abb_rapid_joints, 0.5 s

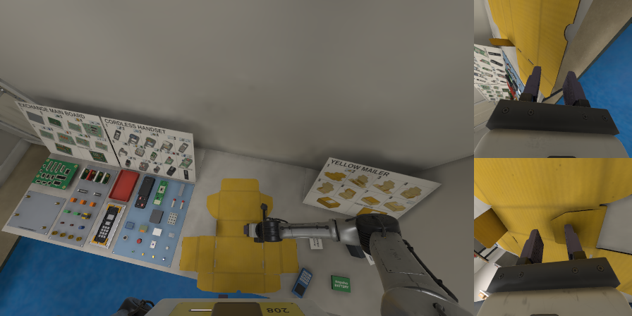R joints 29 33 -104 99 22 -38 93, 203 -64 31, 1 42 -91, -2 -91 -42, 40. L joints -10 14 -116 76 -58 -98 37, -69 55 35, 77 -1 -64, -64 1 -77, 40. Torso joints 598. Base. Head 0 69. Camera 216 0 921, 36 0 -93, 0 -100 0
T_ROB_R: MoveAbsJ [29.2,32.8,-104.1,98.7,22.4,-38.0,93.3], vmax, fine, tool0;
T_ROB_R: g_MoveTo 39.5;
T_ROB_L: MoveAbsJ [-10.1,14.2,-115.9,75.9,-57.8,-97.9,36.8], vmax, fine, tool0;
T_ROB_L: g_MoveTo 40.3;
Set_torso [597.6];
Set_base [0.0,0.0,0.0];
Set_head [0.0,68.7];

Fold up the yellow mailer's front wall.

T_ROB_R: MoveAbsJ [29.0,32.6,-104.2,98.0,22.3,-37.2,93.1], vmax, fine, tool0;
T_ROB_R: g_MoveTo 40.0;
T_ROB_L: MoveAbsJ [-7.8,14.3,-114.5,74.3,-56.4,-94.2,37.3], vmax, fine, tool0;
Set_base [0.0,-0.1,0.0];
Set_head [0.2,68.6];
